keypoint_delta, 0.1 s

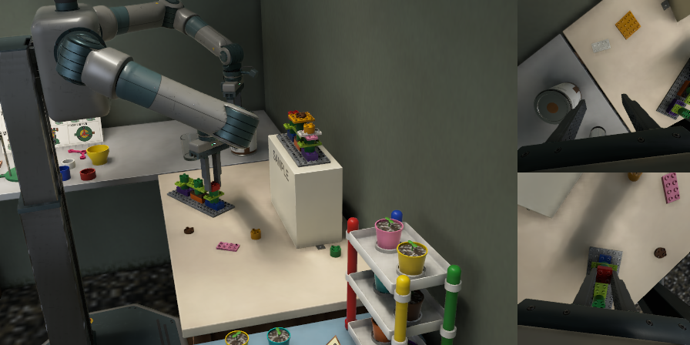R -191 826 1757, 0 100 0, -72 0 -69, 31. L -121 734 2107, 0 100 0, -22 0 -98, 80. Base. Camera 911, -2 41 91, 100 5 0

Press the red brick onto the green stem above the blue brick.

R501501500478500479521500521 L500499500 B500500500
